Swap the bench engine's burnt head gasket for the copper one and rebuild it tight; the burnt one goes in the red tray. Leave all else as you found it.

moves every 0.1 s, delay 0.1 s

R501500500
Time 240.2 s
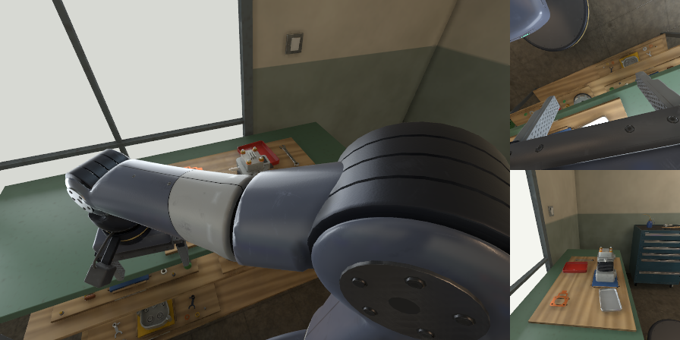C541 R451612306499600500403499475110e523527270

R501497500
R501489500e500491500
R501481500e500482500
R501479500e500478500
R501481500e499479500
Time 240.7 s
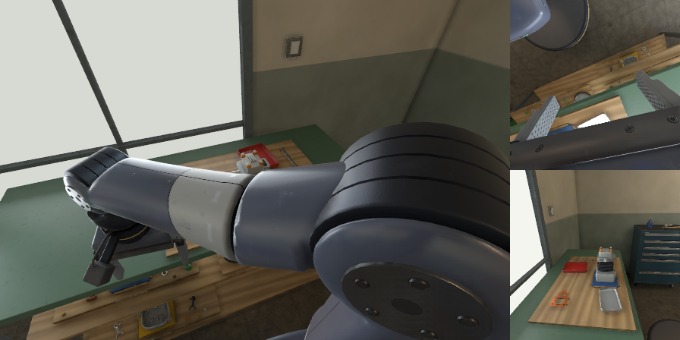C541 R451611306499600500403499475110e524529270

R501487500e499484500
hold
hold
hold
hold
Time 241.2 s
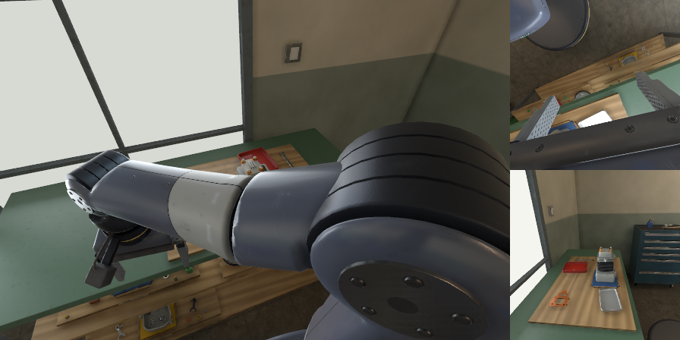C541 R451612306499600500403500475110e523527270

hold
B502499501
B509495504
B522490510
B535484515
B545479520
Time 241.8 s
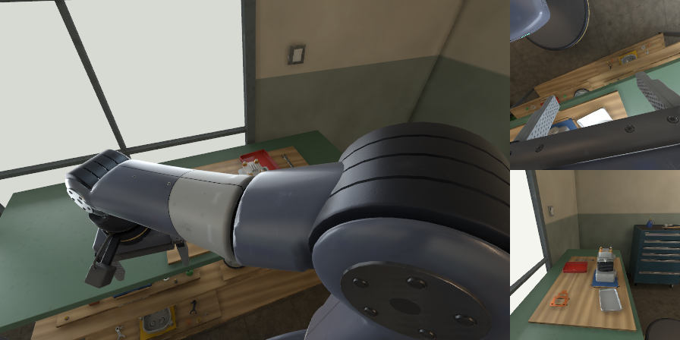C541 R451612306499600501403500475110e524527271

B550476522
B551476523
B547478521
B540482517
B530486513
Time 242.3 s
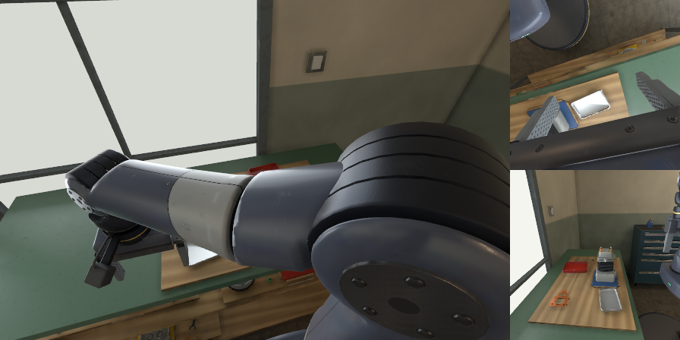C541 R451612306499600500403499475110e523527267

B517492508
hold
hold
hold
hold
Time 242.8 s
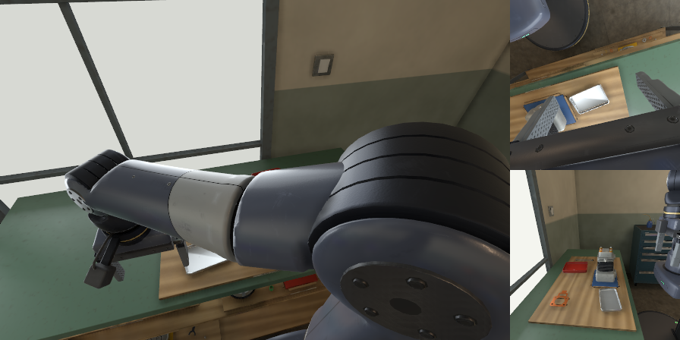C541 R451612306499600500403499475110e524527270

hold
hold
hold
R509501509500505500460
R518504519500510499460
R528506530500516500460
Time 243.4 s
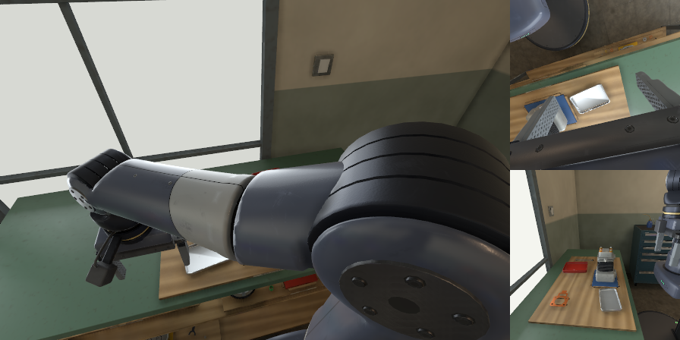C541 R452612308500600500403500478106e524527270

R535508538500520500460
R541509545500523500460
R543510547500525500460
R542510546500525500460
R543510548501525499500
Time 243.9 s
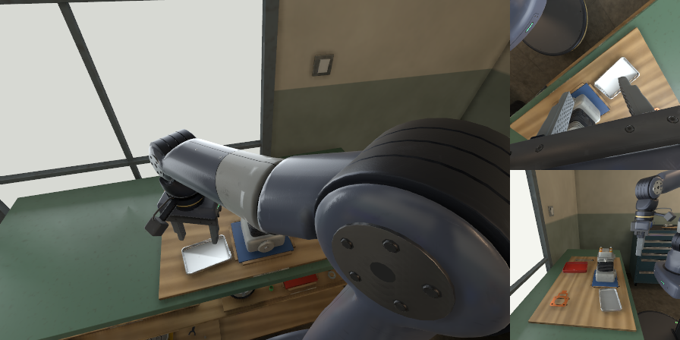C541 R471617329499600499401499516061e525527272

R543510549501525499500
R542510547501525499500
R539509543501523499500
R535508539501520500500
R526506529501515500500
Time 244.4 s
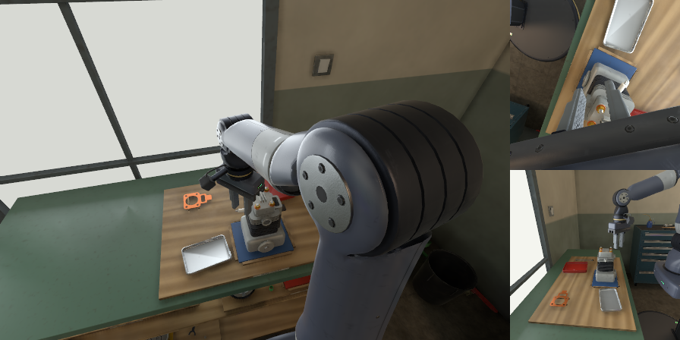C541 R493623354500600500419500559030e524529284

R517503519500510499500
R509501509500505499500
R503500503
hold
hold
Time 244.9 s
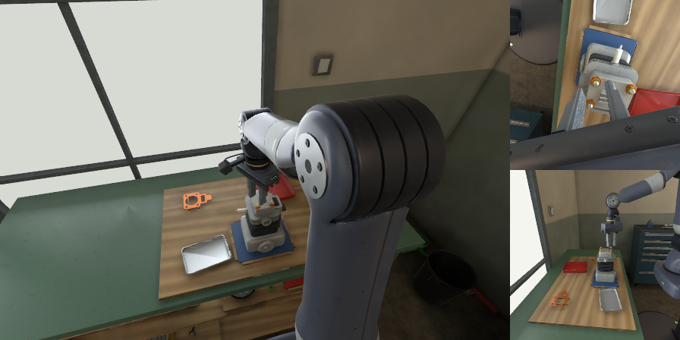C541 R501625364500600499430500571030e524531290

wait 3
R501499499
hold
hold
R500500499
R500502499500500500489
R501509501
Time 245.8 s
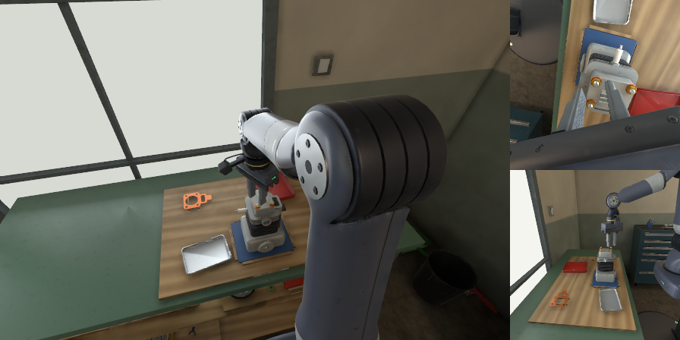C541 R501625364500600500430500571029e524531290

R502517502501499501500
R502518501
R501514500500499500500
R500508500
hold
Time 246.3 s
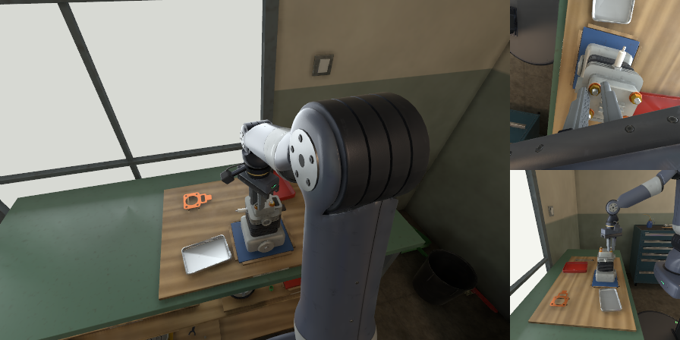C541 R502632364500600500429500570019e523532293

R501499499
R501499499
R501500499500496500481
R501500500500475500500
R501499500500453501500
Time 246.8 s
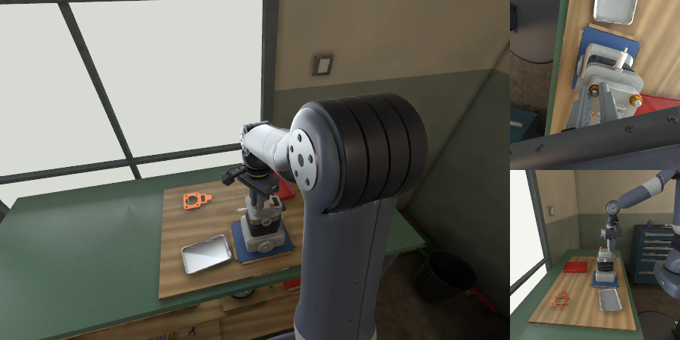C541 R502633364500600500418500557013e523532294

R501499500500444501500
R501499500500441500500
R501499500500441500500
R501499500500441500500
R501499499500440500500
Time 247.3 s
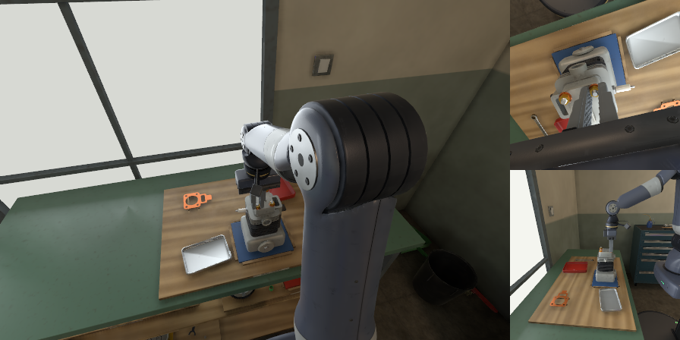C541 R502633364500600500407500463012e523532294

R501499499500441501500
R500499500500441501500
R501499500499441500500
R501499499499440500500
R501499499500441501500
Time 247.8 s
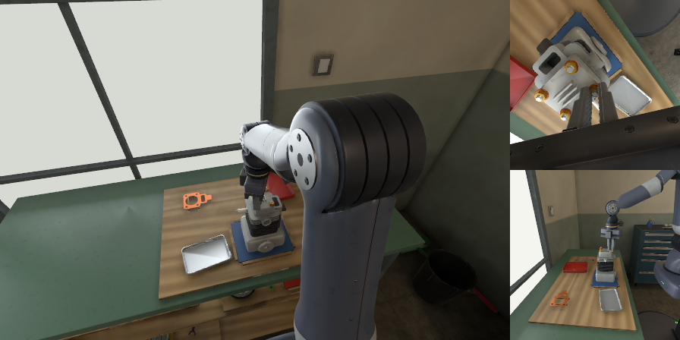C541 R502633364500600499493500400012e523532294

R501499499500440501500
R501499499500441500500
R501499499500441500500
R501499499499443500500
R501499499499452500500
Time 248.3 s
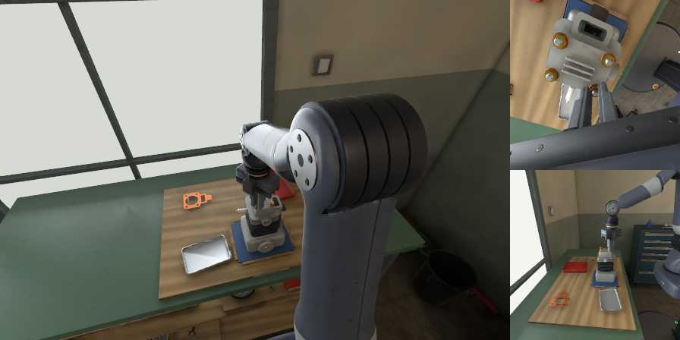C541 R502632364500600500587500451012e523532294

R501499499500471500510
R501499499500507500506
R501499500500542500500
R500497500500556500500
R500495499500559500500
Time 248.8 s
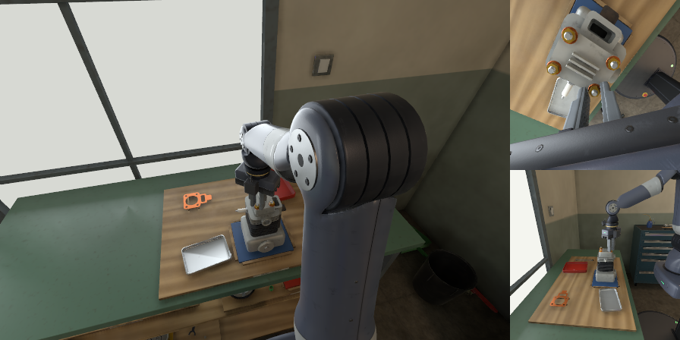C541 R502632364500600500577500436018e523532294

R500494499500559500500
R501495500500559499500
R501497500500560499500
R500499499500560500500
R500500499500559500500
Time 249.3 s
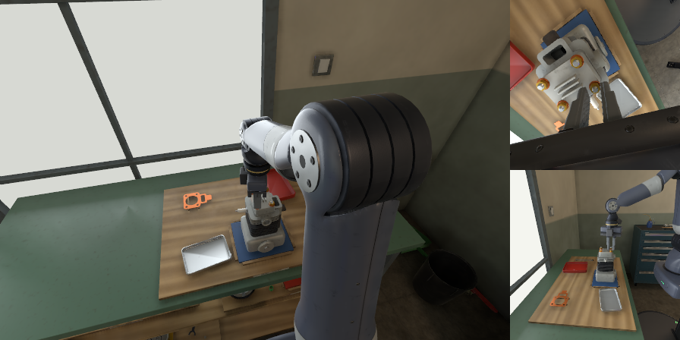C541 R502630364500600500488500401018e523531293

R501500500500560499500
R501500500500560499500
R501500499501559500500
R501501499501558500500
R500503500500560500500
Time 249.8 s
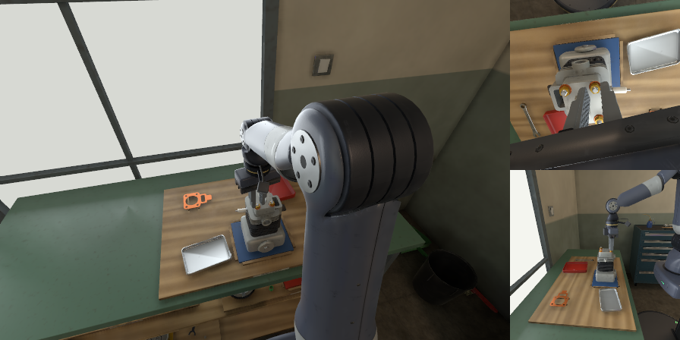C541 R502630364500600500402500479018e523531293

R500505500500560500500
R501505500500559500500
R501503499500558500500
R501501499500557499500
R500499500500541499500
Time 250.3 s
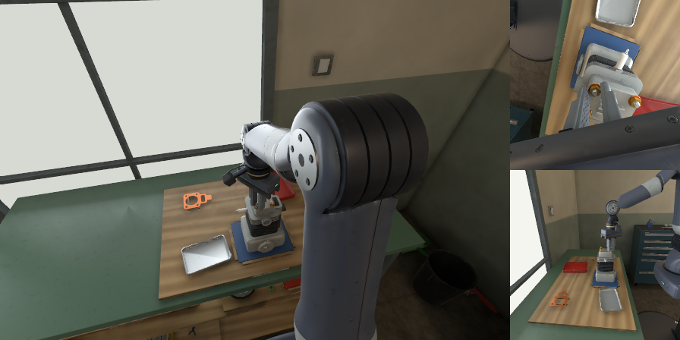C541 R502633364500600500437500578018e523532294

R500499500501523500482
R501499500501488500500
R501499499500457501500
R501499499499443501500
R500499499500441500500
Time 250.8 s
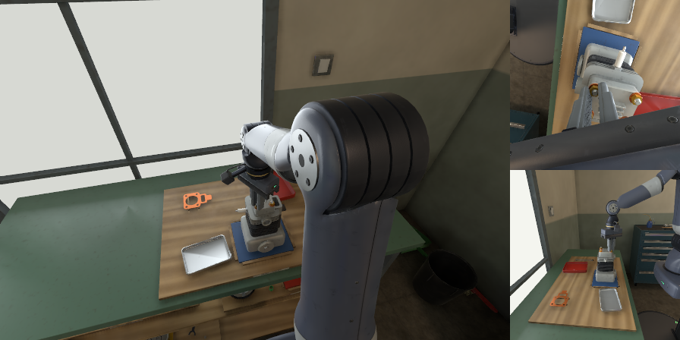C541 R502632364499600500421499561012e523532294

R500499499500442500500
R500499499499441500500
R501499499499441501500
R501499499499440501500
R501499499500440500500
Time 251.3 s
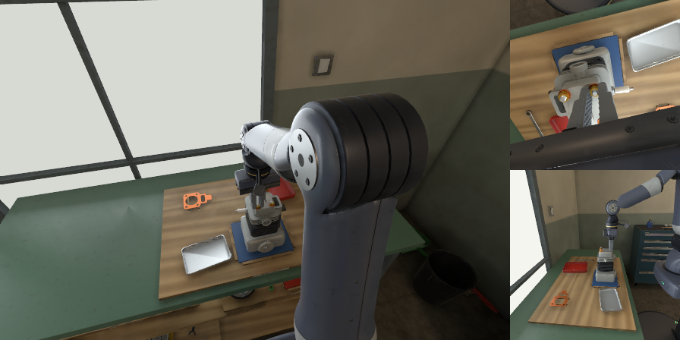C541 R502632364499600500410499456012e523532294

R501499499500440500500
R501499499500441501500
R501499499500441501500
R501499499500442500500
R501499499499440500500
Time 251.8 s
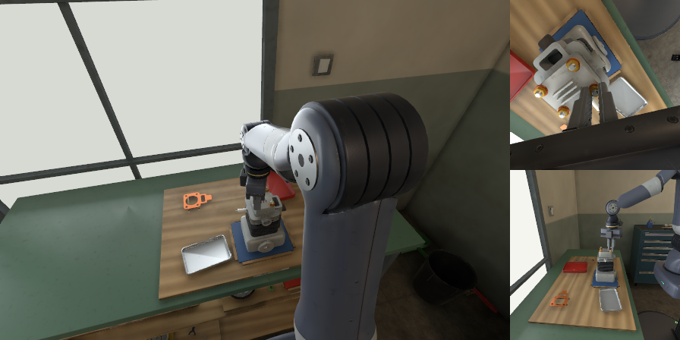C541 R502632364500600500501500400012e523532294

R501499499499442500500
R501499499500441500500
R501499499500441501500
R501499499499443501500
R501499499499458500500
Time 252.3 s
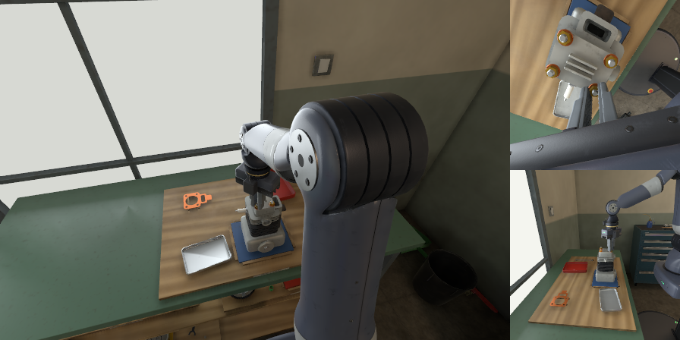C541 R502632364500600500590500457012e523532294

R501500499500474500500
R501500499500487500500
hold
hold
R501500499500525500510
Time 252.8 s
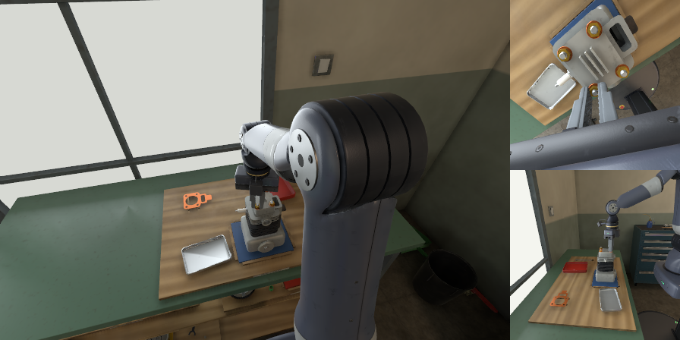C541 R502632364500600500600500491012e523532294

R500499499500550500506
R500497499500559499500
R500494500500559499500
R501494500500559500500
R501495500501559500500
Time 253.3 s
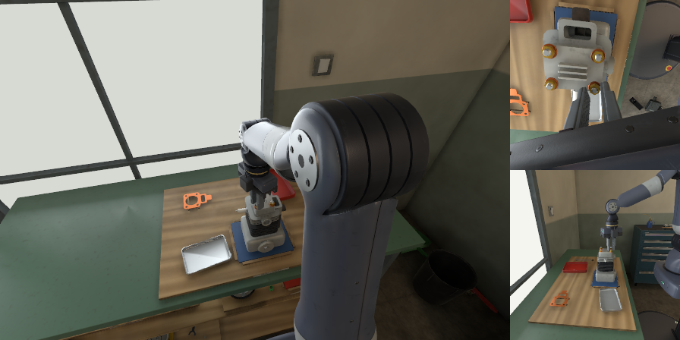C541 R502630364500600499542499409018e523532293

R500497500500559499500
R500499499500559499500
R501500499500558500500
R501500499500560500500
R501500500500558500500
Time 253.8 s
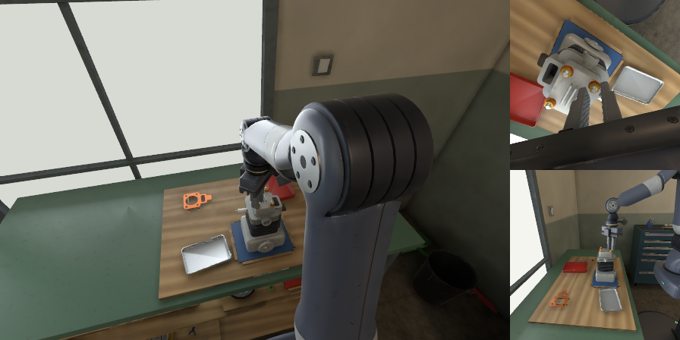C541 R502630364500600499436499423018e523531293

R500500500500559499500
R500501500500560499500
R500503499501558500500
R501505499501560500500
R501505500500560500500
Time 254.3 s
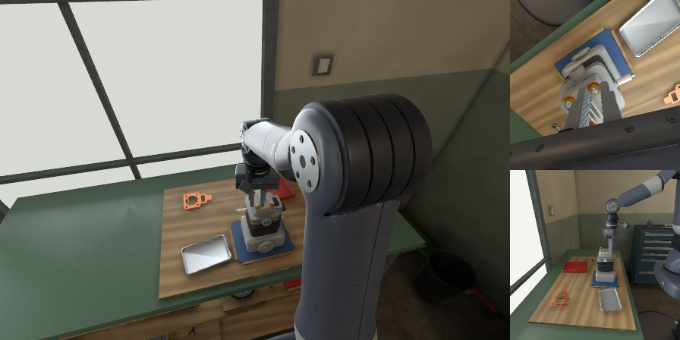C541 R501631364499600500401499512018e523531293

R501503500500559500500
R501501500500556499500
R501499499500542499500
R500499500500521500482
R500499499500487501500
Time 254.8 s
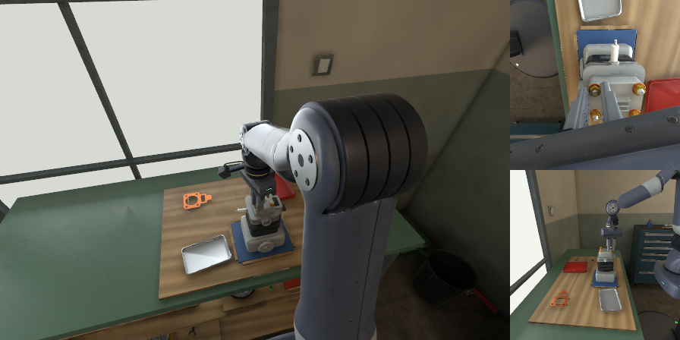C541 R502632364500600500452500588018e523532294

R501500499500457501500
R501500500500444500500
R501500500500440500500
R500500500500441501500
R500500499500442501500
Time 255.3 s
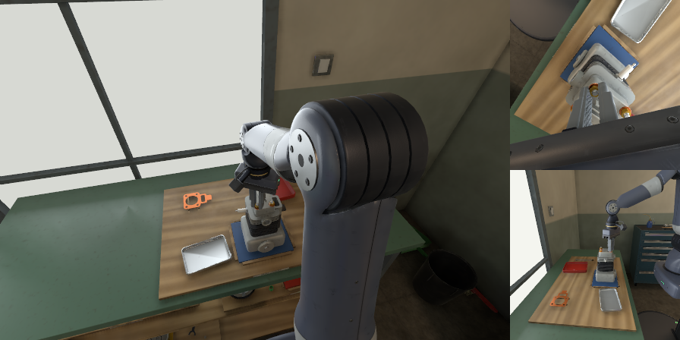C541 R502632364500600500402500521012e523532294

R500500499500441501500
R500500499500442501500
R500500499499441501500
R500500500499441500500
R500500499500440500500
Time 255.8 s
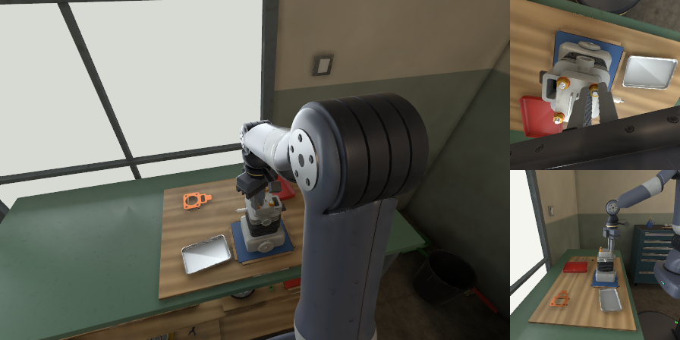C541 R502632364500600500438500422012e523532294

R500500499500440501500
R500500499499441501500
R500500499499441501500
R500500499499440500500
R500500499500441500500
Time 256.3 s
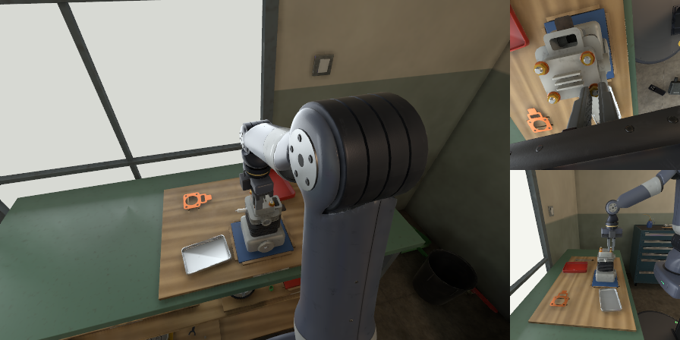C541 R502632364500600500544500410012e523532294

R500500499500440501500
R500500499499444501500
R500500499499459500500
R500500499500477500510
R500500499500512500506
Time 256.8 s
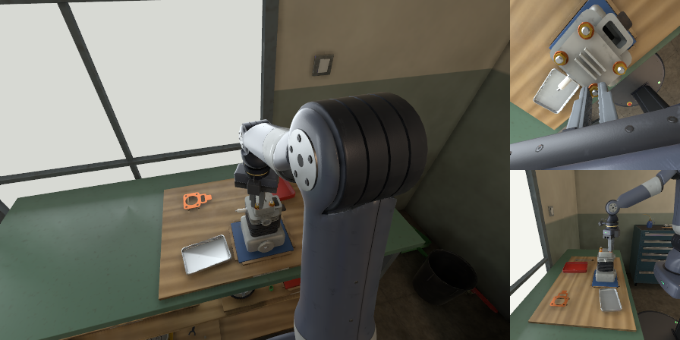C541 R502632364501600500598499483012e523532294

R500499499500544500500
R501497500500556500500
R501494500500558500500
R501494499500559500500
R501495499500560499500
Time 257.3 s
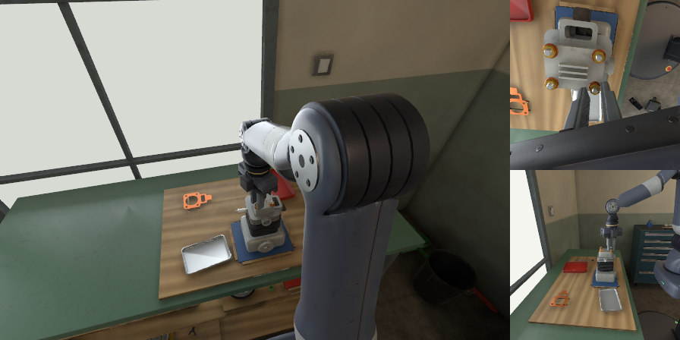C541 R502630364500600500543500410018e523531293

R501497500500560499500
R500499500500560500500
R500500499500558500500
R501500499500558499500
R501500499500560499500
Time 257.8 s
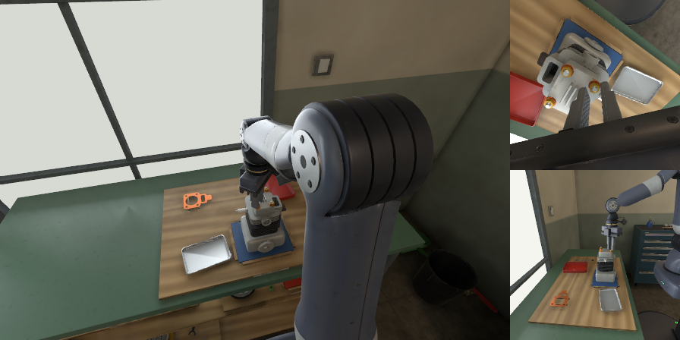C541 R502630364500600499445499416018e523531293

R500500500501559500500
R500501500501560500500
R501503499500558500500
R501505500500558500500
R501505500500559500500
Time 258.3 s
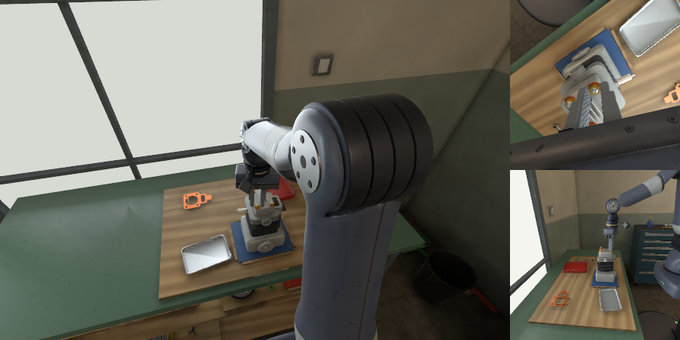C541 R502631364499600500401499512018e523531293

R500503499500560500500
R500501499500557499500
R501500500500543499500
R501499500500527500500
R501499500501513500500
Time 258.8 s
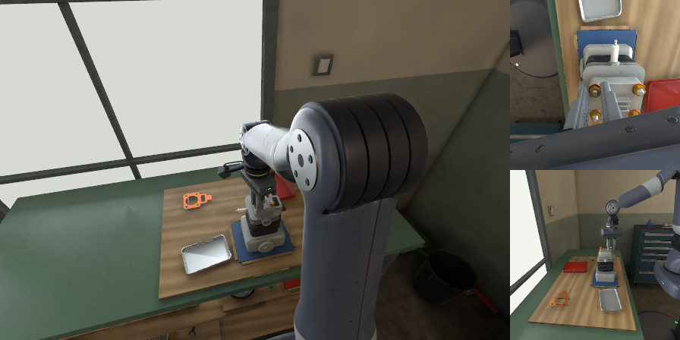C541 R502632364500600500456500590018e523532294

hold
hold
R500499499500474501482
R500499499499450501500
R501500500500442500500
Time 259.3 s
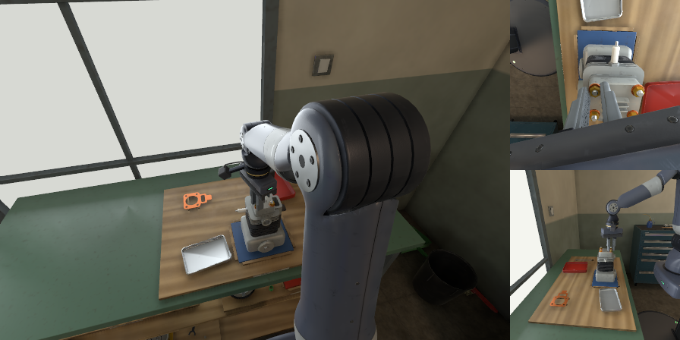C541 R501632364499600500436499577015e523532293

R501500500500442500500
R501500500500441500500
R500500500500440501500
R500500500500440501500
R500500500500441500500
